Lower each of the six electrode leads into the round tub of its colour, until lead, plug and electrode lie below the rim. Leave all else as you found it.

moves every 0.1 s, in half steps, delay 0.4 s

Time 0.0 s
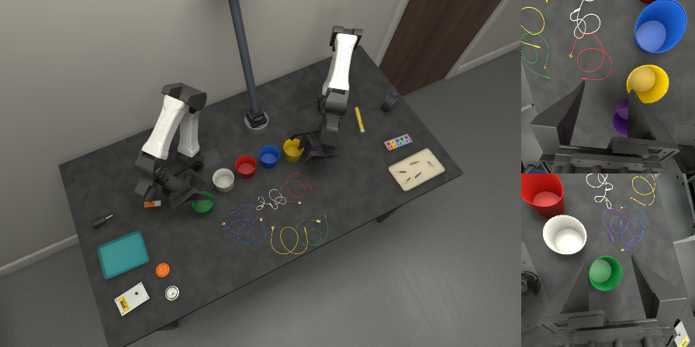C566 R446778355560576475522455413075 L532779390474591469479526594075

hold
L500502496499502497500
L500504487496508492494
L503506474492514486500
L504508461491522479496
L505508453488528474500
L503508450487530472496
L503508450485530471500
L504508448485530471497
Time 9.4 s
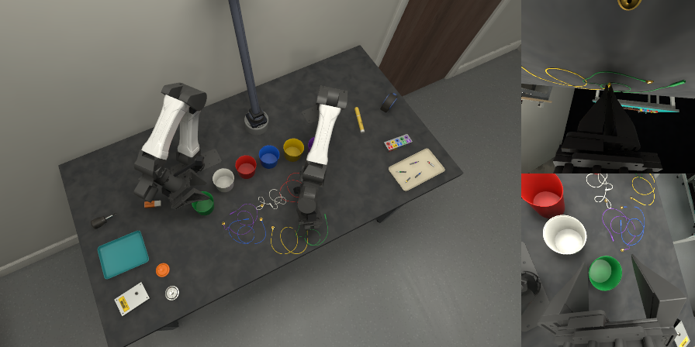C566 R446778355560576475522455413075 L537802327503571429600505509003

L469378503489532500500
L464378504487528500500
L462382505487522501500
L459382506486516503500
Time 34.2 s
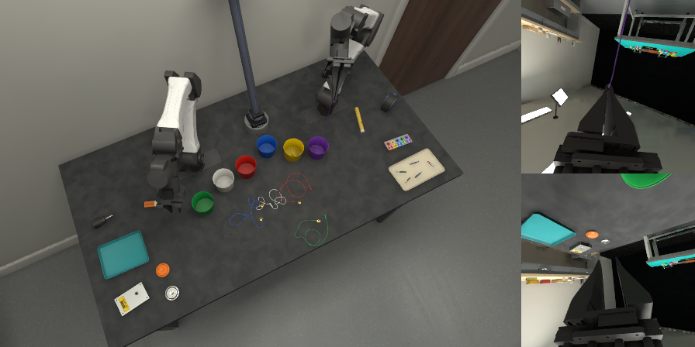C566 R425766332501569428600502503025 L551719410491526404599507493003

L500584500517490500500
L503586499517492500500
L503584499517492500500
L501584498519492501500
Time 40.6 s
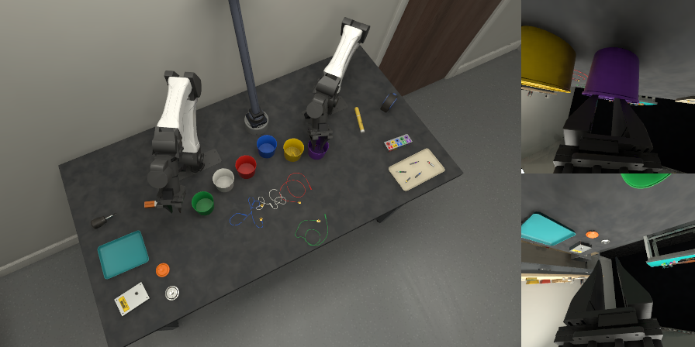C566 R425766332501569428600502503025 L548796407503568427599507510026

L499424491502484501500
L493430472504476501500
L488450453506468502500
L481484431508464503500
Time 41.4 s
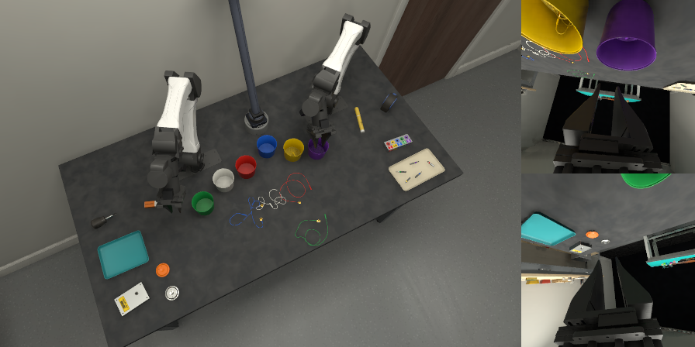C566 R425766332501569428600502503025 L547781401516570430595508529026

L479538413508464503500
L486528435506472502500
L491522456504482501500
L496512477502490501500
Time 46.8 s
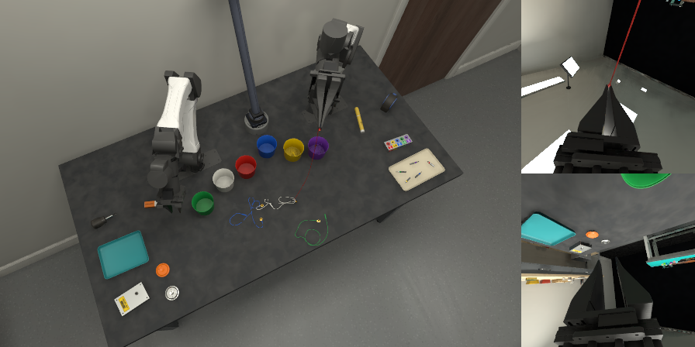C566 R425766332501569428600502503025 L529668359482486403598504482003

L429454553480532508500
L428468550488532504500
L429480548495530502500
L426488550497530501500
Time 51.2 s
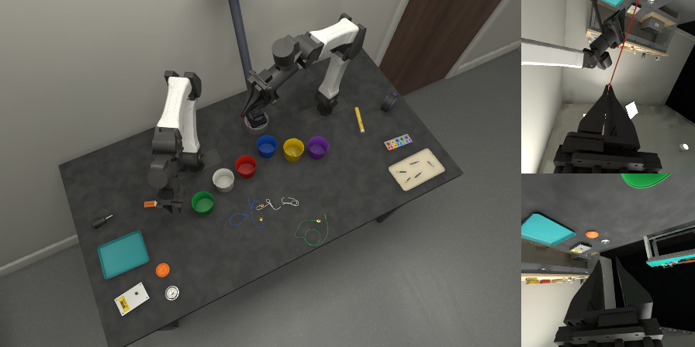C566 R425766332501569428600502503025 L480707390423519439563504422003

L497590497514500480500
L497588497513500481500
L497588497515498482500
L497588497515498482500
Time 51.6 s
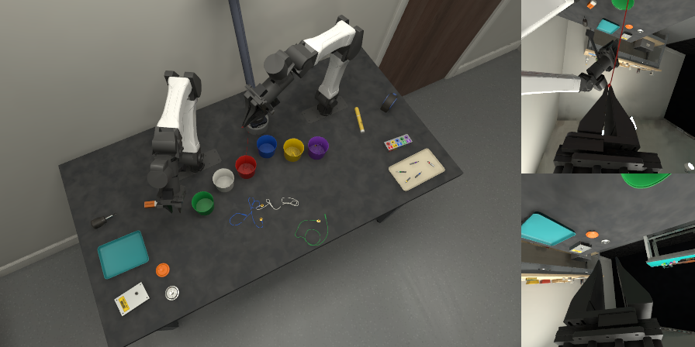C566 R425766332501569428600502503025 L480723391426535442563504423003

L497588497515500482500
L499590497515500482500
L498588499513500481500
L498588499513500483500
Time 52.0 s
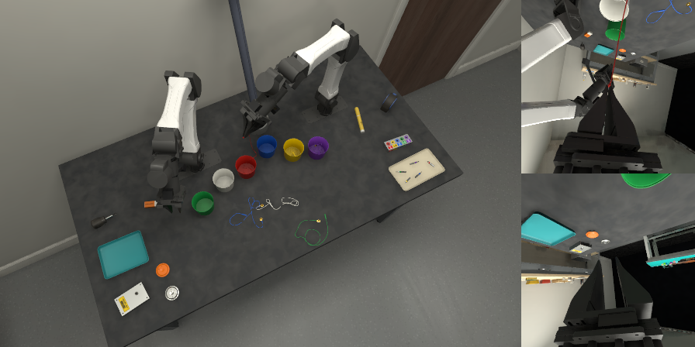C566 R425766332501569428600502503025 L479739390432549446564504423003

L498586499514500484500
L498586499514500484500
L498584499512500485500
L499578497511500487500
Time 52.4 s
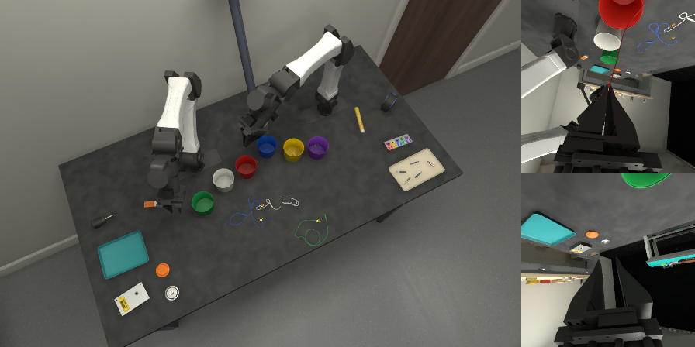C566 R425766332501569428600502503025 L479756390438561451565504424003

L498568499509500488500
L498550499505500491500
L500534500504500495500
L500516500
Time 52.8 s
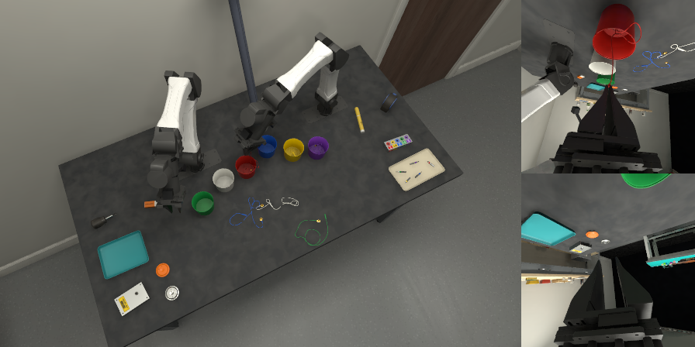C566 R425766332501569428600502503025 L478772390445571457565504424003

L500508500
hold
hold
hold
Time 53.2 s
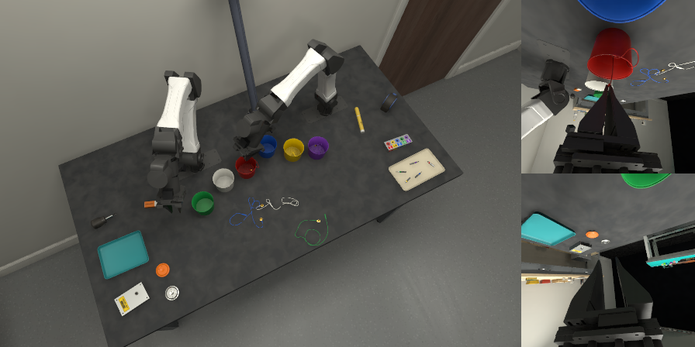C566 R425766332501569428600502503025 L478782390449576460565504424003

hold
hold
hold
hold
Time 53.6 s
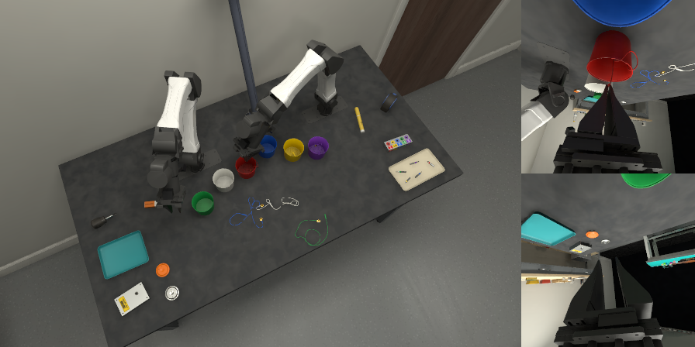C566 R425766332501569428600502503025 L478783390449577460565504424003

hold
hold
hold
hold
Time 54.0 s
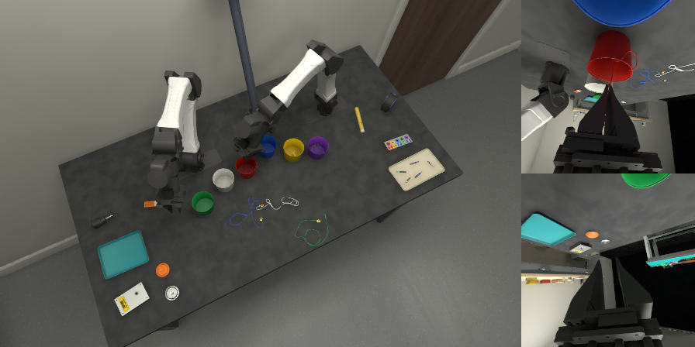C566 R425766332501569428600502503025 L478783390449577460565504424003

L500482500497500503500
L500460500493500506500
L498426499489500513500
L496400500484502520500
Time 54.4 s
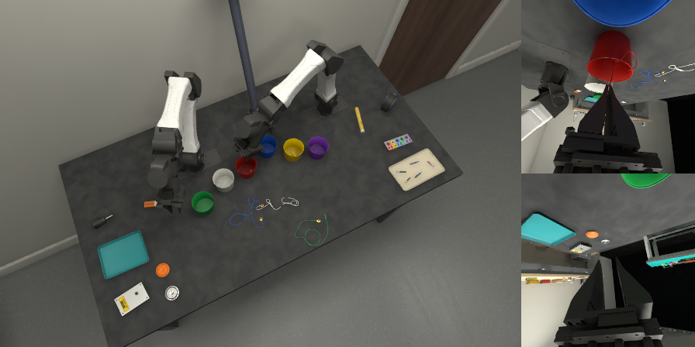C566 R425766332501569428600502503025 L478783390449577460565504424003

L496382500481502523500
L497376501481500523500
L499372502481500523500
L501368503480502525500
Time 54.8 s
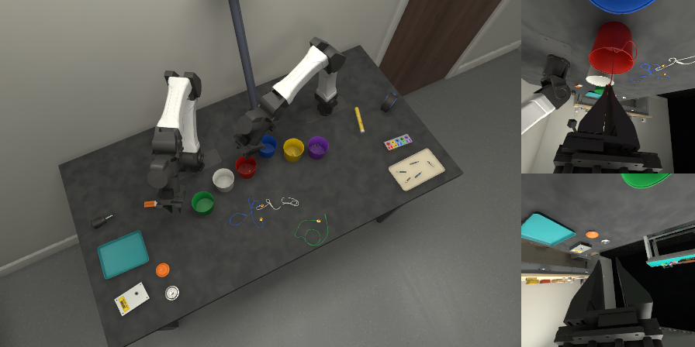C566 R425766332501569428600502503025 L478776390446573458565504424003

L502364505478502526500
L502366507478502526500
L502368505478500526500
L502370505478500526500
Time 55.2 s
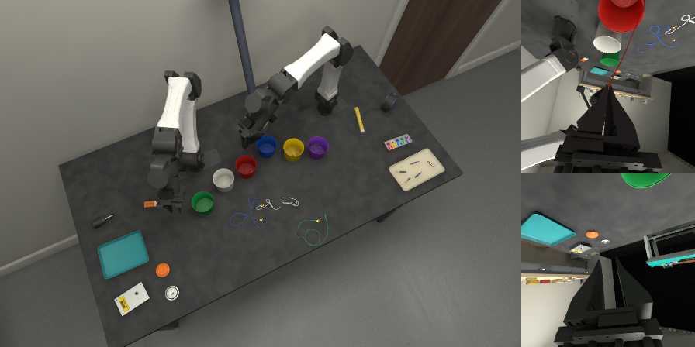C566 R425766332501569428600502503025 L477753389436558450564504423003

L505368504477500528500
L506372507477500528500
L505370508476502530500
L504370506476502530500
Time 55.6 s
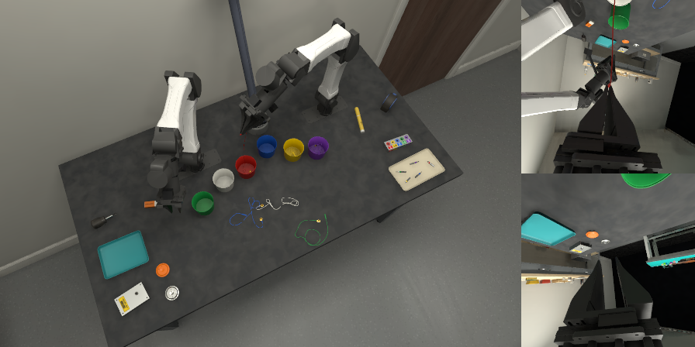C566 R425766332501569428600502503025 L478728390428539443563503423003

L504370508476502530500
L504376508479500528500
L504402506484500522500
L503430503488500515500
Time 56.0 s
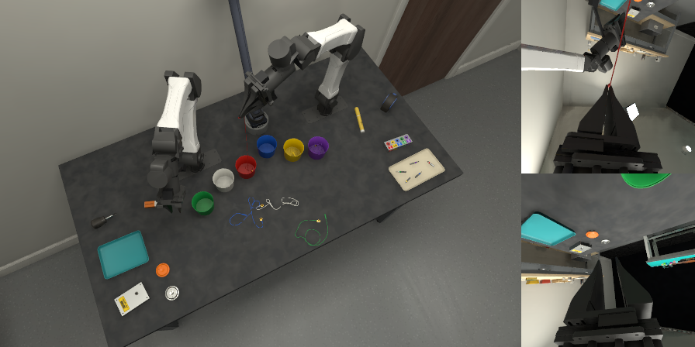C566 R425766332501569428600502503025 L479704391423516438563503422003

L500462504
hold
L498494499499500502500
hold
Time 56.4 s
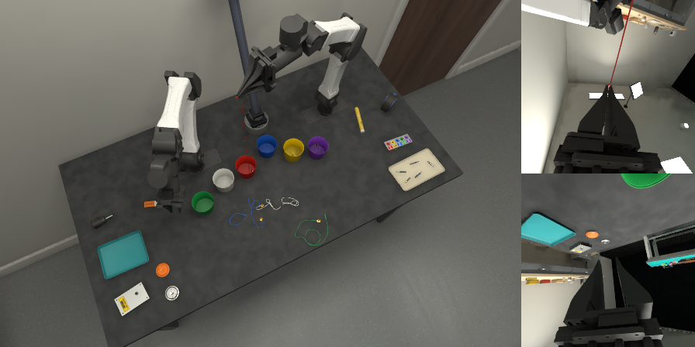C566 R425766332501569428600502503025 L480682392422494438562502422003

hold
hold
hold
hold
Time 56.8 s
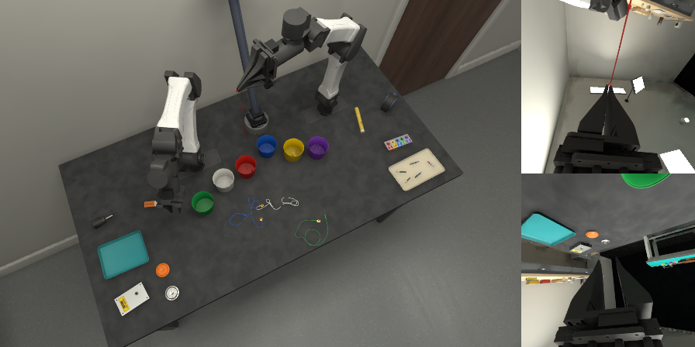C566 R425766332501569428600502503025 L480677392422490438562502421003

hold
hold
hold
hold
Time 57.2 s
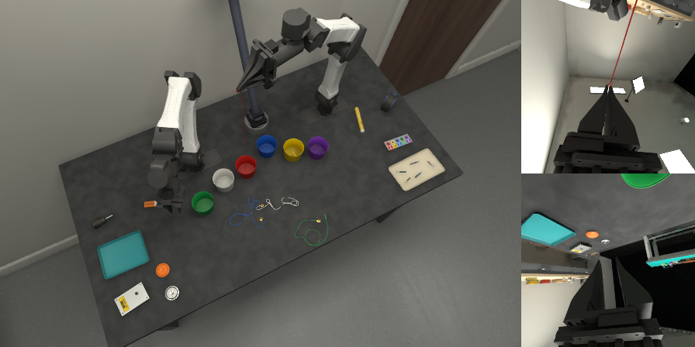C566 R425766332501569428600502503025 L480677392422490438562502421003

hold
L500502500
L500516500503500497500
L498534499507500492500
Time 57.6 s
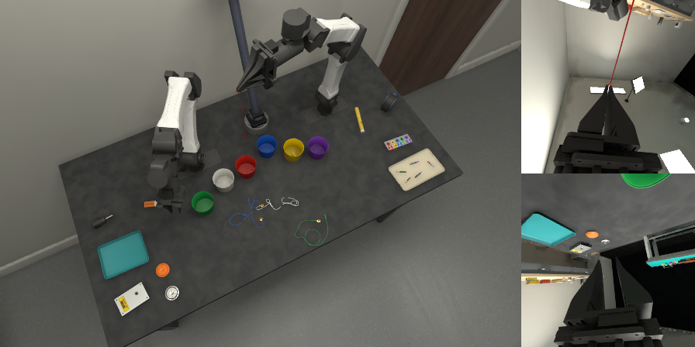C566 R425766332501569428600502503025 L480677392422490438562502421003

L496552499510500489500
L496568499513500488500
L496574499514500486500
L499576497514500484500
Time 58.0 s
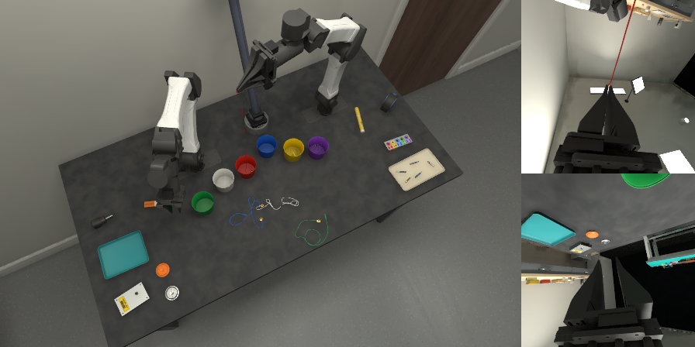C566 R425766332501569428600502503025 L480678392422491438562502421003

L499574497514500484500
L498576499514500484500
L498574499513500483500
L497576497513500481500
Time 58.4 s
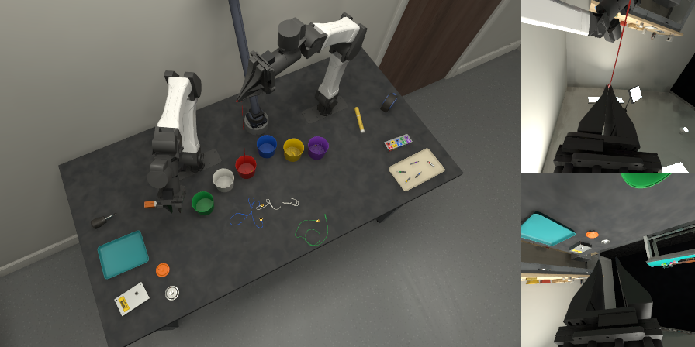C566 R425766332501569428600502503025 L479689392421502438562503421003

L498576495515500482500
L498574495514500484500
L497576497513500483500
L498576499513500483500
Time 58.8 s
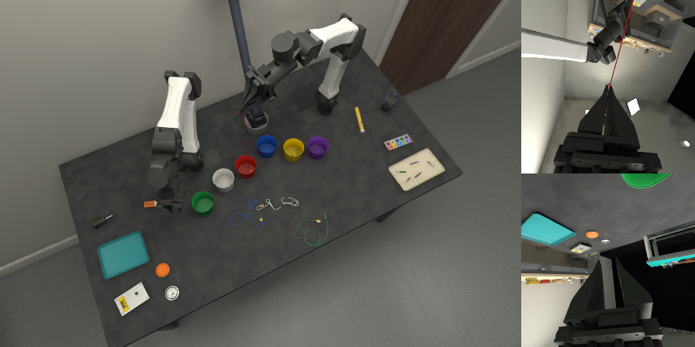C566 R425766332501569428600502503025 L479703391422515439562504422003

L500578500513498483500
L502578501513498483500
L503576499514500484500
L501574498514500486500
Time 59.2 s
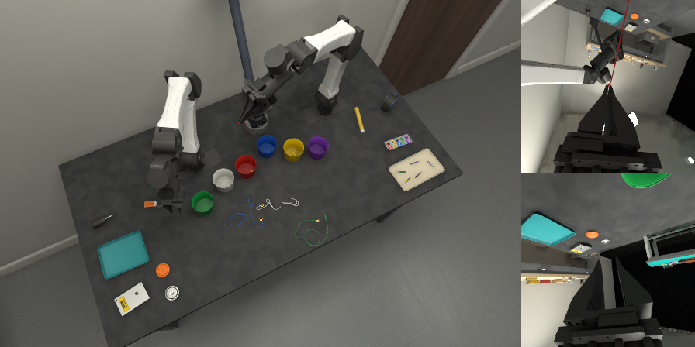C566 R425766332501569428600502503025 L478717391424529441562504422003

L498574499512500485500
L501576498512500485500
L499574497512500485500
L496572499512500485500
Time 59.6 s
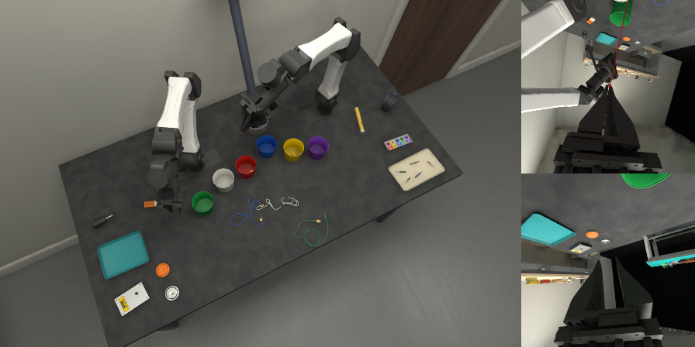C566 R425766332501569428600502503025 L478731390429541444563504423003

L497572497512500485500
L499572497512500485500
L498572499512500485500
L498574499512500485500
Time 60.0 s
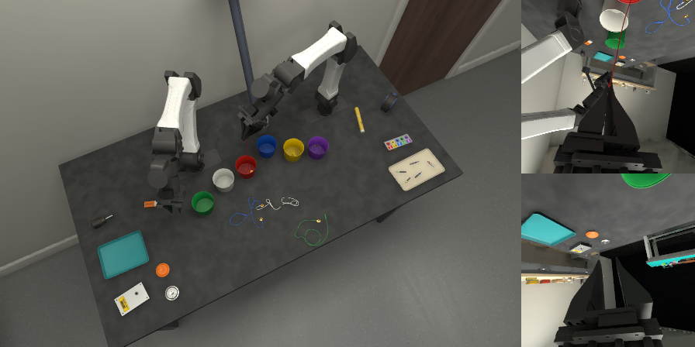C566 R425766332501569428600502503025 L478745390433552448564505423003

L500574500511500487500
L500574500511500487500
L498574499509500486500
L499572497509500486500
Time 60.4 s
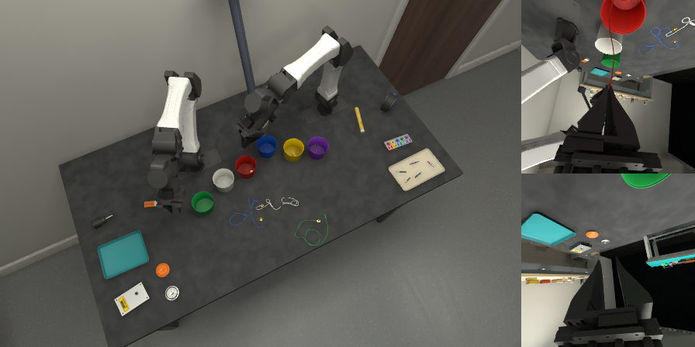C566 R425766332501569428600502503025 L477758390438562452564505423003

L498564499509500488500
L498552499507500492500
L498532499
hold
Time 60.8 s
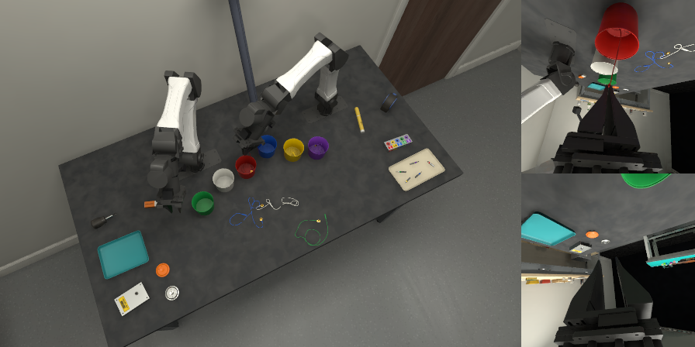C566 R425766332501569428600502503025 L477772390444571457565505424003

hold
L500502500
hold
L498506499
